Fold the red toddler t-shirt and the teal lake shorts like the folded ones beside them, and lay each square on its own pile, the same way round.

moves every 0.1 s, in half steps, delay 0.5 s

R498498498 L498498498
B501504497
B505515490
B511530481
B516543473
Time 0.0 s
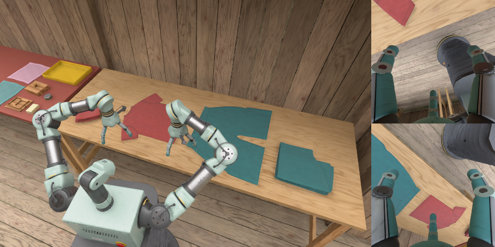C547 R487739432500600500402500518142t500418647i571541647m429541647e538707392 L401742454500600500598500482142t500582647i571459647m429459647e335697435

B519551467
B520554465
B519551467
B516543472
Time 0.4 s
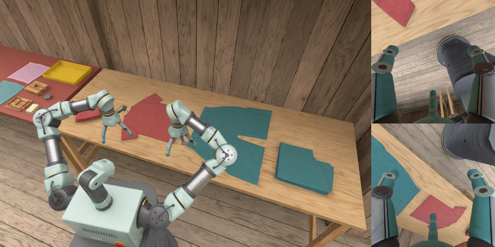C547 R487739431499600501402499520142t500418647i571541647m429541647e536707391 L401741455499600500598501480142t500582647i571459647m429459647e334697437

B511531479
B506517489
hold
hold
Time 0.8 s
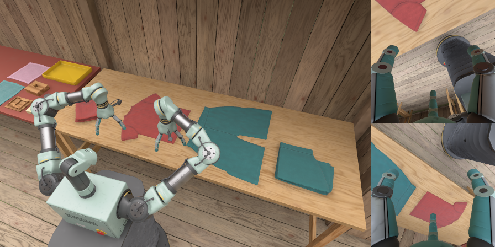C547 R473739438500600500404500529142t500418647i571541647m429541647e521707392 L390742470500600500596500471142t500582647i571459647m429459647e324697456

hold
hold
hold
hold
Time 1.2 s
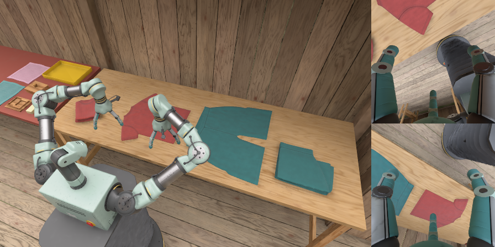C547 R467739441500600500406500534142t500418647i571541647m429541647e512707392 L387742477500600500594500466142t500582647i571459647m429459647e319697469

hold
hold
hold
R499504508500494500500t500508500i493496500m507496500 L501504504500494500500t500492500i493504500m507504500
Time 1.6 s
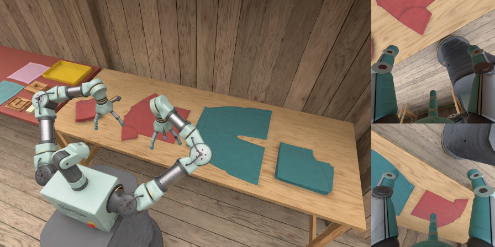C547 R469739440500600500406500534142t500418647i571541647m429541647e512707392 L388741476500600500594500466142t500582647i571459647m429459647e319697469

R499512522500488500500t500512500i490494500m510494500 L503510510500488500500t500488500i489506500m511506500
R499520538500480500500t500511500i490494500m510494500 L503518519500480500500t500489500i490506500m510506500
R497526546500476500500t500509499i491495499m509495499 L505524523500476500500t500491500i491505500m509505500
R498532554500470500500t500506500i491495500m509495500 L506530527500470500500t500494500i490506500m510506500
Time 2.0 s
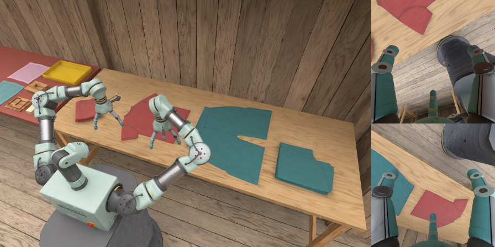C547 R468739440500600500406500534142t500418647i571541647m429541647e512707393 L387742477500600500594500466142t500582647i571459647m429459647e319697469

R497538560500466500500t500505500i491495500m509495500 L508534529500464500500t500495500i490506500m510506500
R497540564502462500500t500505500i490494500m510494500 L508536531500462500500t500495500i491505500m509505500
R497542562502462500500t500507500i490494500m510494500 L508536531502462500500t500493500i490506500m510506500
R499542561502462500500t500508500i490494500m510494500 L508538529502462500500t500492500i490506500m510506500
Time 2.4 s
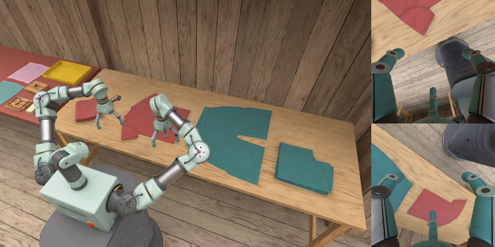C547 R468741445500600500403500526123t500430647i560535647m440535647e511708395 L388744479500600500597500474124t500570647i560465647m440465647e320698470

R500542559500462498500t500508500i490494500m510494500 L508538527502462500500t500492500i490506500m510506500
R500542557500460498500t500508500i490494500m510494500 L506540527500460500500t500492500i490506500m510506500
R499542552502460500500t500508500i491495500m509495500 L506540525500460498500t500492500i491505500m509505500
R497542550502462500500t500509500i495498500m505498500 L506540525500462498500t500491500i495503500m505503500
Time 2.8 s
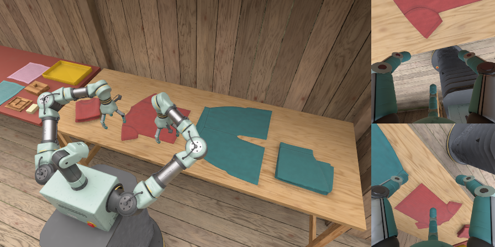C547 R468749457500600500400500504102t500437647i549528647m451528647e508710402 L390751485500600499600500496102t500563647i550471647m450471647e321702473

R499542546502462500500t500511500i496498500m504498500 L507538521500462500500t500490500i496502500m504502500
R500542544500462500500t500508500i499499500m501499500 L505538519500462500500t500489500
R500542542502462500500t500507499i489493497m511493497 L505540519502462500500t500493498i489506497m511506497
R498542540502462500500t500503500i499499500m501499500 L505542519502462500500t500497500i499500500m501500500
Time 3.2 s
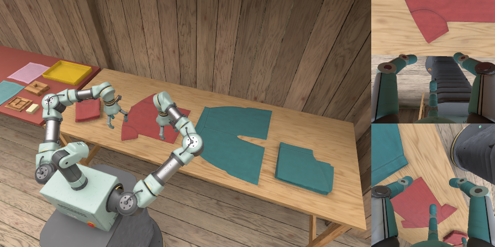C547 R468757468500600499402500479077t500447647i538522647m462522647e504713409 L391758491499600500598501521078t500553647i538478647m462478647e323707475

R499544536502462500500t500507499i492496498m508496498 L506540517502462500500t500498500
R499542532500462500500t500502500i504503501m496503501 L504540513500462500500
R500544530500462498500 L505540511500462500500
R500542528502462498500 L503542510500462500500
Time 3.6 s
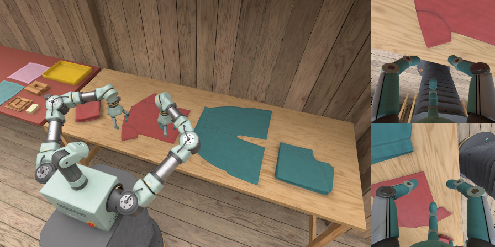C547 R468765477500600500411500455063t500458647i534519647m466519647e501717415 L393766495500600500590500544062t500541647i533481647m467481647e325713478

R500544526502464500500 L503542508500464500500
R501542522502470500500 L503542508500468500500
R501544520500474500500 L503542507502472500500
R501544518500476500500 L501544504502476500500
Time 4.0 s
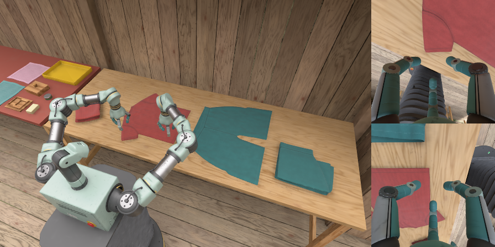C547 R468774484500600500424499435053t500463646i529517646m471517646e498722420 L394774499500600500576500565059t500538647i532481647m468481647e326719480

R501544518500478500500 L501544504500478498500
R500544516502478500500 L501544504500478498500
R500544514502478500500 L501542504500478500500
R501540510500480500500 L502540502500480500500
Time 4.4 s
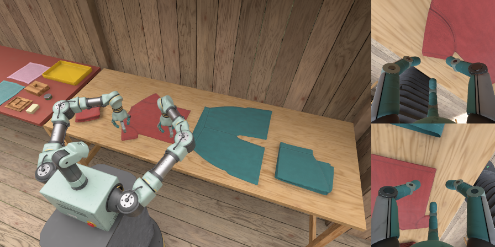C547 R468783490500600500440500420059t500462646i532519647m468519647e495726423 L394782501500600500560501580059t500538647i532481647m468481647e327725481

R499534506500482500500 L502536500500482500500
R499526504500486500500 L500528500500486500500
R500520502502488500500 L498520498502490500500
R500510500 L498510498502494500500
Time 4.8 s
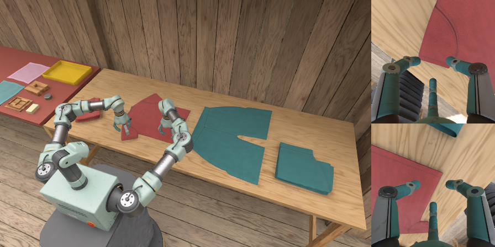C547 R468791493500600500453500412059t500462646i532519647m468519647e493731426 L395791502500600500547500588059t500538647i532481647m468481647e327731482

hold
hold
hold
hold
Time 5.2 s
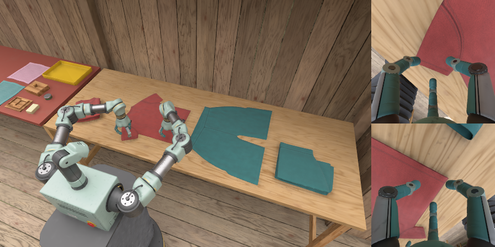C547 R468798495500600500463500407059t500462646i532519647m468519647e491735428 L395798503500600500537500593059t500538647i532481647m468481647e327736483

hold
R499496496 L499496496
hold
R499494496
R499496496
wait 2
R498506500 L500504498
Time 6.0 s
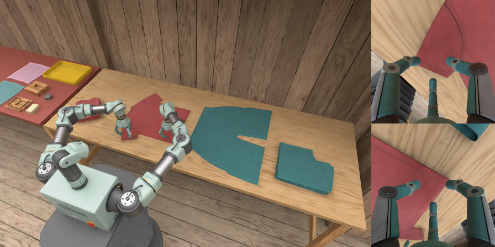C547 R468799495499600500465500406059t500462646i532519647m468519647e491736428 L395799503500600500535500594059t500538647i532481647m468481647e327737483

R496514501498500498500 L500512500
R495520503 L500518500
R495520503 L500520502
R496518501 L500520500498500500500
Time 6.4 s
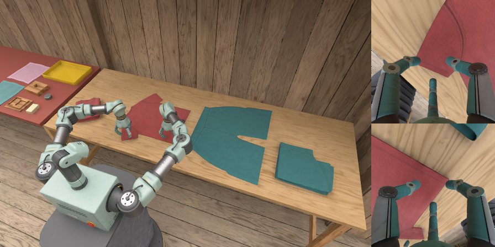C547 R468799495499600500465500406059t500462646i532519647m468519647e492736427 L395799502500600500535500594059t500538647i532481647m468481647e327737483

R496518501 L502518500
hold
R498504500
hold
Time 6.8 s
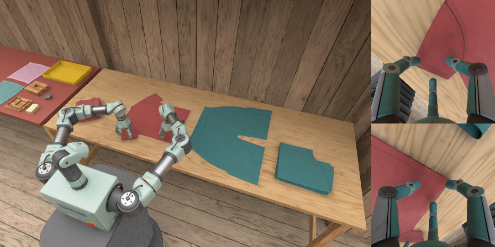C547 R468802496500600499465500406059t500462646i532519647m468519647e490737429 L395801503500600500535500594059t500538647i532481647m468481647e327739483

L498498498
hold
hold
R499500496 L500500498
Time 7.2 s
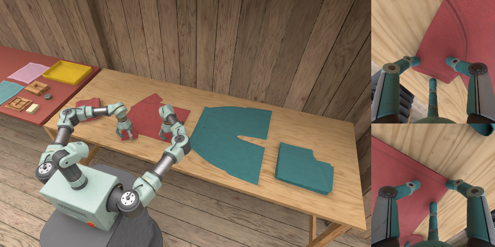C547 R467805496500600500465500406059t500462646i532519647m468519647e489739429 L395805503500600499535501594059t500538647i532481647m468481647e328741483

R499502496 L500502498
R501504496 L500504498
R500506498 L500506498
R500506498 L500506498
R498506498 L498506498
L498506498
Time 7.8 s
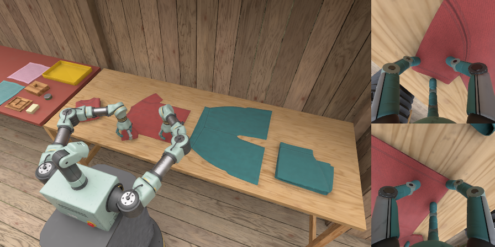C547 R467805496500600500465500406059t500462646i532519647m468519647e489739429 L395805503500600499535501594059t500538647i532481647m468481647e328741483

R500506498i501500500m499500500 Li501500500
hold
Rt500499501 Lm499500500
Rm499500501
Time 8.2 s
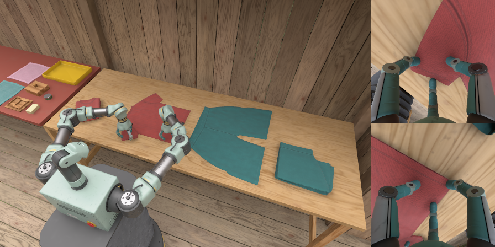C547 R467806496500600500465500406059t500462646i532519646m468519646e489740429 L395806503500600499535501594059t500538647i532481647m468481647e328742483

Lm499500499
Ri501500501
Li502501500
hold
Rm498499501
hold
R500508498 Lm500500501
Rt500501500i500499500m500499500 Lt500498501i499501501m502501501
R500506498t500506499i494496499m506496499 Lt500493498i492505498m508505498
Rt500510497i488493496m512493496 Lt500485496i481510494m518511494
Rt500513496i484491495m516491495 Lt500480494i476513491m523513491
Rt500512497i486491495m515491495 Lt500485496i483510494m516509494
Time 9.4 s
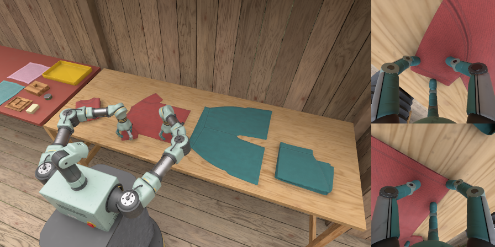C547 R467806496500600500465500406059t500462647i532519647m468519647e489740429 L395806503500600500535500594060t500538646i533481646m467481646e328742483

Ri491495498m510494498 L499500496500500500500t500493499i493504499m507504499
R499502494t500503501i498499501m503498501 L499500496t500499502i502499503m499499503
R499502496i502501503m499501503 Lt500501502i505497504m496498504
Rt500499502i503502503m497502503 L500504498t500502503i505497504m495497504
R498504498t500499502i503502502m497502502 Li504498503
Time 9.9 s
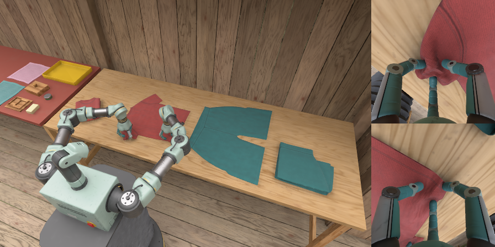C547 R467807497500600500465500406039t500471644i523513644m476514644e489741430 L395807503500600500535500594029t500525643i518489642m482489642e328742483

Rm497502502 Lt500503502i503498502m496498502
Ri503501502m497502502 Lt500503502i503498502
Lm498499501
Rt500497502i504502502m495503502 Lt500506502i505497502m497498501
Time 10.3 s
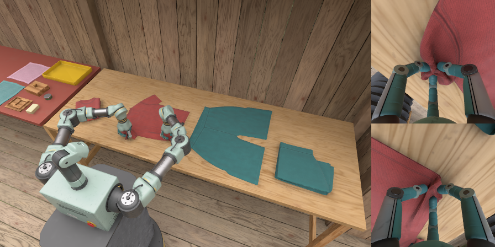C547 R467807496501600500465500406023t500478644i516509643m484509643e490741429 L395807503500600500535500594016t500518643i513492642m487492642e328743483

Rt500494502i506504502m493504502 L498504498t500510503i508495503m494496502
Rt500492502i508505502m491505502 Lt500512503i510494503m492495502
Rt500491502i508505502m491505502 Lt500512503i510494503m492495502
Rt500491502i508505502m492505502 Lt500510502i510494502m493496501
R500506498t500492501i507504501m492504501 Lt500509502i509495502m494497501
Rt500493501i507504501m493504501 L500506498t500508502i509495502
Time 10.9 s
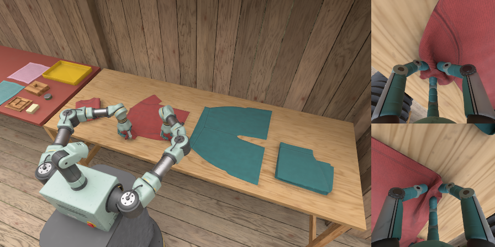C547 R467807496501600500464500407025t500478645i518510645m483510645e489741430 L395807503500600500535500594022t500518644i516491644m482490645e328743483

R500506498t500498501i503501501m497502501 Lt500504501i504498501m498500500
Rt500507499i493496499m507496499 Lt500494499i492504498m509506497
Rt500516495i482489493m518489493 L498504498t500485495i481511492m520512491
R499504496t500523490i473484485m527484486 L498504498t500477490i471517485m530517484
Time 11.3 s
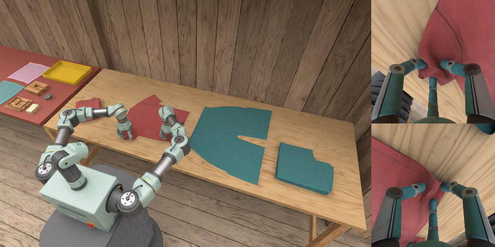C547 R467806496501600500465500407038t500473646i523514646m477514646e489741430 L395806503500600500535500593039t500527646i523487645m475485646e328742483

Rt500519492i476486487m523486487 Lt500477489i473516483m527515483
R499500496t500509497i489494495m511494495 L498500498t500487495i485509492m515508492
Rt500502501i497499501m503499501 L499500496t500495500i493503499m507502499
R501502496t500500502i500501503m500501503 L498502498t500500502i498500502m502499502
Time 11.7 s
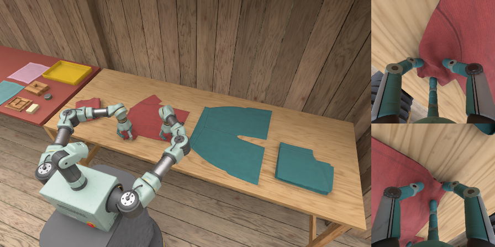C547 R467806496501600500465500406042t500470646i525515646m475515646e489740430 L395806503500600500535500594044t500530646i526485646m474485646e328742483

Rt500498502i502502503m498502503 L500506498t500500501i499499502m500498502
R500506498t500499502i503502503m497502503 Lt500499501i499499502m501499502
Rt500498502m497502502 Lt500500503i500499503m500499503
Rt500497503i504502503m496502503 Lt500502503i502499503m498498503
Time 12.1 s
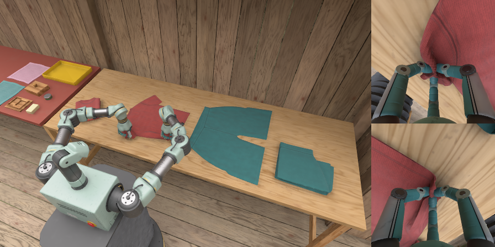C547 R467807496500600500465500406004t500487641i508504639m492504639e489741429 L395807503500600500535500594005t500513640i508497638m492497638e328743483

L498506498i502498502
Rt500495503i505503503m495503503 L498506498t500505503i504497502m496498502
Rt500492503i507504503m493504503 Lt500508503i508495503m493496502
Rt500491503i509505503m491505503 Lt500510503i510494503m492495502
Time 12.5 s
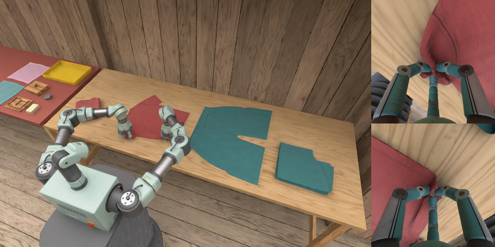C547 R467807496500600500465500406008t500486643i509505642m490506643e489741429 L395807503500600500535500594007t500513642i509495642m491495642e328743483

R500506498t500490503i509505503m491505503 Lt500511503i510494503m492495502
Rt500491503i509505503m491505503 L500506498t500511503i510495503m493496502
Rt500492502i508505502m492505502 Lt500510503i509495503m494497501
Rt500492502i508504502m492504502 Lt500509503i509495503m495497501
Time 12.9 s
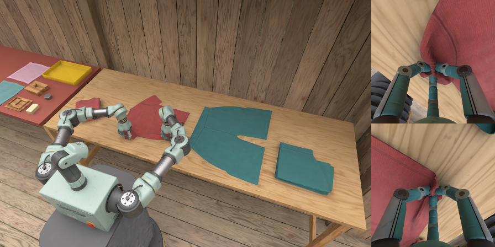C547 R467807496500600500465500406010t500487644i511506644m489507644e489741430 L395807503500600500535500594008t500512644i510494644m489494645e328743483

R501506496t500496502i504502502m496502502 L498506500t500505502i504497502m498499501
Rt500505499i493496498m506496498 L498506500t500495499i493504498m510505497
Rt500515494i482490491m518490491 L498506500t500486494i482510491m521512490
Rt500523489i473484483m527485483 L498504500t500478489i473516483m529517482
